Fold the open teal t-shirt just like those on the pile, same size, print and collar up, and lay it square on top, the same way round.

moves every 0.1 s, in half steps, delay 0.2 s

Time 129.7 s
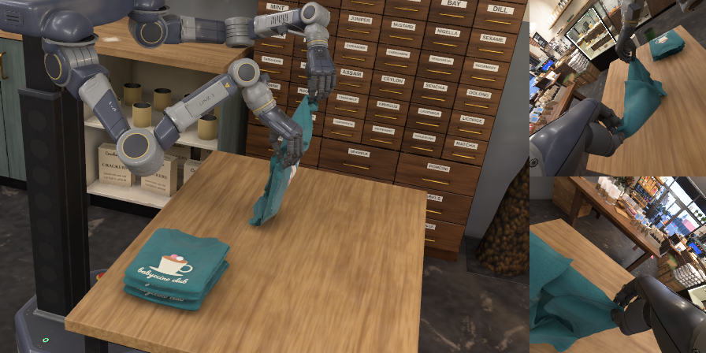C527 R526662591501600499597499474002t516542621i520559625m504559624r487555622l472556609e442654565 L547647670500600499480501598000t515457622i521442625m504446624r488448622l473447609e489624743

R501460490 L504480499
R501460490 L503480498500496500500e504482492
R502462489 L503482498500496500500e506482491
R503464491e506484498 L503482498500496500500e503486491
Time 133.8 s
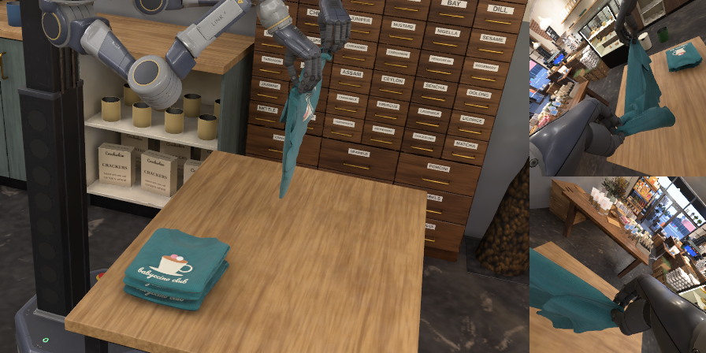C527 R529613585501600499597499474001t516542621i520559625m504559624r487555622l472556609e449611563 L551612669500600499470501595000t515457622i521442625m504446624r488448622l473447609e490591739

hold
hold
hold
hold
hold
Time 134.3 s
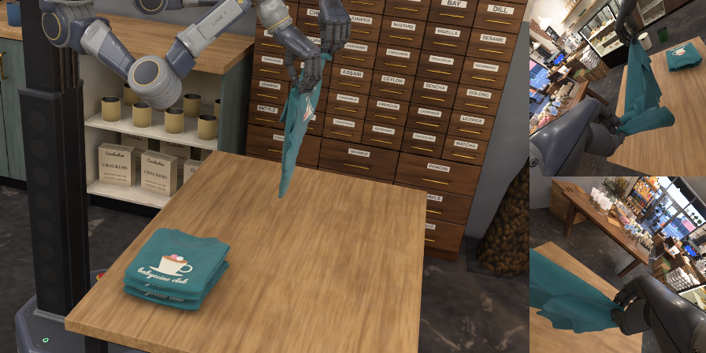C527 R529613585501600499597499474001t516542621i520559625m504559624r487555622l472556609e449611563 L551612669500600499470501595000t515457622i521442625m504446624r488448622l473447609e490591739

hold
hold
L497498499499504496500
L497498499499506491500
R499498498 L498500501501506490500
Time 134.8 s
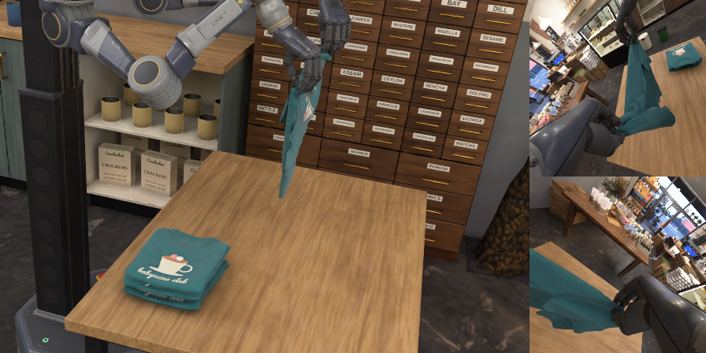C527 R529613585501600499597499474001t516542621i520559625m504559624r487555622l472556609e449611563 L551612669500600499470501595000t515457622i521442625m504446624r488448622l473447609e490591739

R502500499 L498500501499508488500
R502500499 L498500501498510487500
R502500499 L501502502498510487500
R502500499 L500502500499512484500
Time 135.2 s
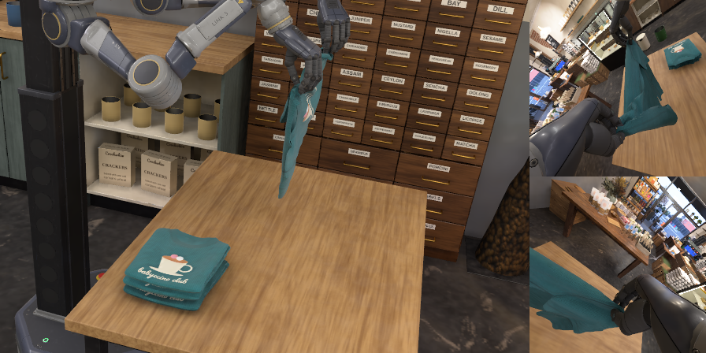C527 R530613584501600499597499474001t516542621i520559625m504559624r487555622l472556609e450611563 L552612669508600498476504597000t515457622i521442625m504446624r488448622l473447609e490592741

R501500497 L498500501501514483500
R501500497 L498500501499514481500
R502500499 L501502502498514479500
R502500499 L501504502498516479500
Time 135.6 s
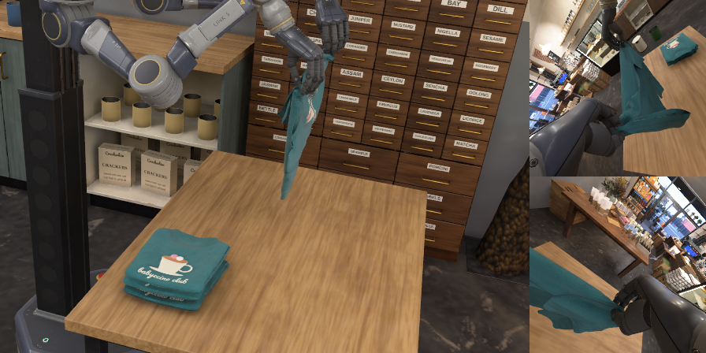C527 R531614584501600499597499474001t516542621i520559625m504559624r487555622l472556609e450611564 L553612669519598497486506599000t515457622i521442625m504446624r488448622l473447609e489595743

R503500498 L501502502498516479500
R503500498 L501502502498516479500
R503500498 L500502500498516479500e494516509
R502500496 L498504501500516478500m500503499
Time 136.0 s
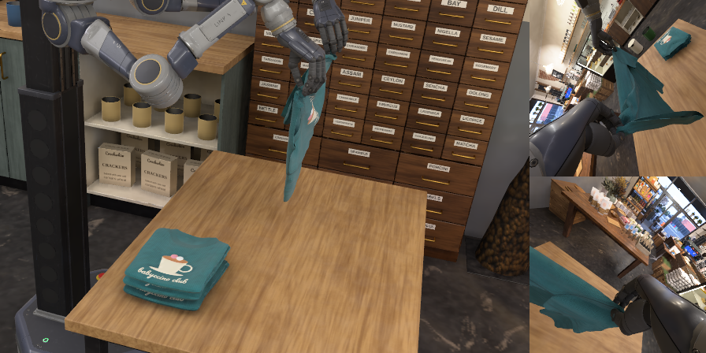C527 R532614584501600499597499474001t516542621i520559625m504559624r487555622l472556609e450611564 L554613669534594492499509600000t515457622i521442625m504446624r488448622l473447609e488599745

R502500496 L499502503499516477500
R502500496 L501502502497516478500
R502500499 L501504502498516479500
R502500499 L501504502499516481500
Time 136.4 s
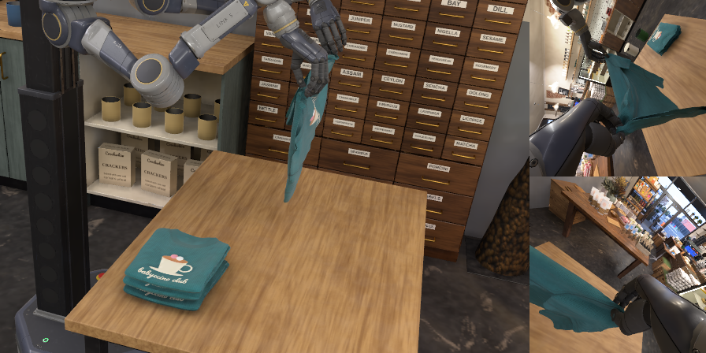C527 R533614583501600499597499474001t516542621i520559625m504559624r487555622l472556609e450611564 L556614669548587486513508599000t516457622i520442626m504446624r488448622l473447609e486603748

R502500496501500497500 L501502502499516481500
R502500496 L501502502499514481500e495514503
R501500497 L500502500499514481500
R501500497 L500502500499512484500
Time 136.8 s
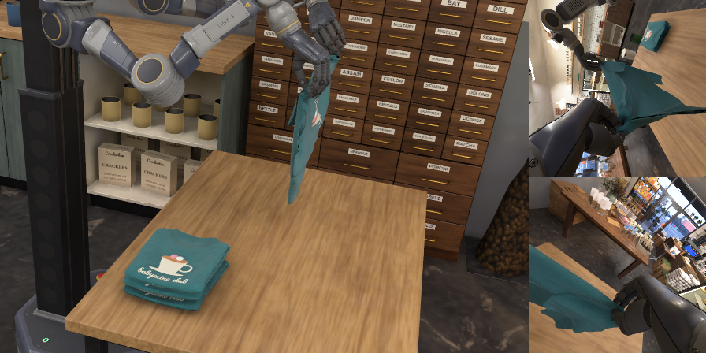C527 R535615583501600499597498475001t516542621i520559625m504559624r487555622l472556609e451611565 L557614669559578479526506596000t516457622i520442626m504446624r488448622l473447609e484608749

R501500497 L501502502498510487500
R502500499 L499502503498510487500
L499502503498510487500
R499498498 L500502500501508490500
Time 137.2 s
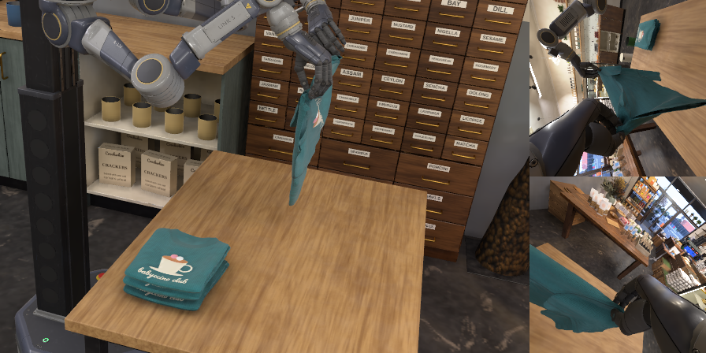C527 R535615582502600500597498474001t516542621i520559625m504559624r487555622l472556609e451611565 L558615669566570472536503593000t516457622i520441626m504447624r488448622l473447609e483612750

L500500500502506492500
hold
R497500499
hold
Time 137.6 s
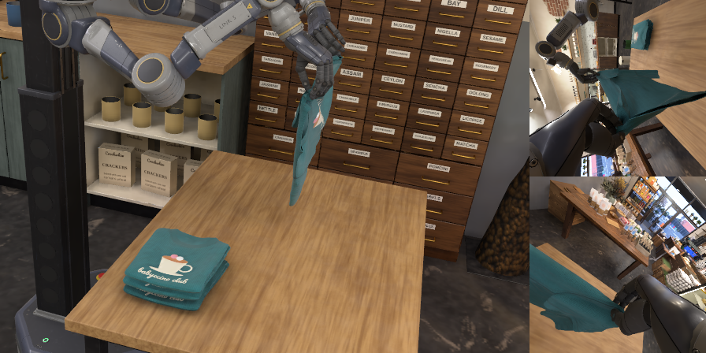C527 R536615582502600500597498474001t516542621i520559625m504559624r487555622l472556609e451611565 L559615669569564468542500591000t516457622i520441626m504447624r488448622l473447609e482614750

hold
hold
hold
hold
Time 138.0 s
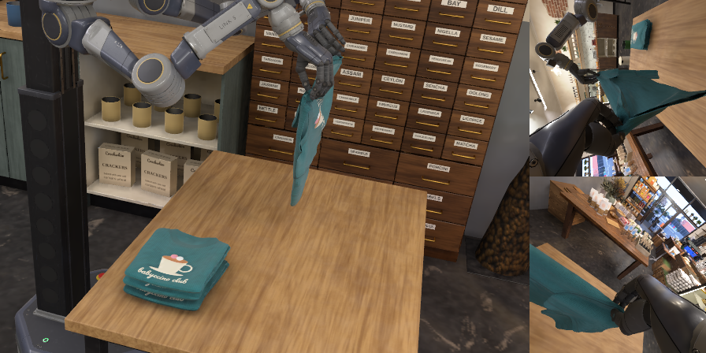C527 R536615582502600500597498474001t516542621i520559625m504559624r487555622l472556609e451611565 L559615669570564468542500591000t516457622i520441626m504447624r488448622l473447609e482614750

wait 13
R501498497 L500500500
R505498497 L503500498
R511498495 L511498495
R520498494 L520496494
R526498492 L526498492
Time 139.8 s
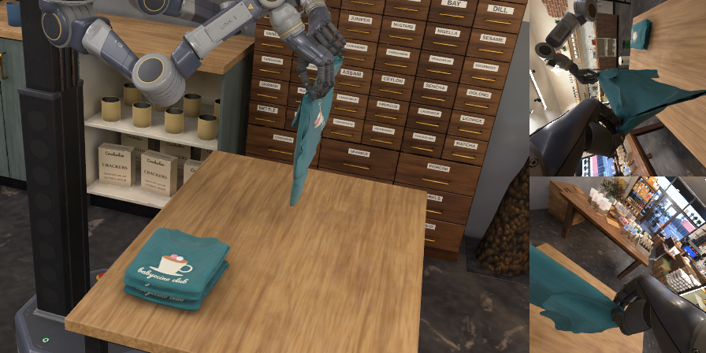C527 R537615582502600500597498474001t516542621i520559625m504559624r487555622l472556609e451610565 L559616669569564468542500591000t516457622i520441626m504447624r488448622l473447609e483614749

R529498490 L531498492e516484477
R533498488 L534496489499500498500e517482474
R534498489 L534498489
R532498491 L531498489
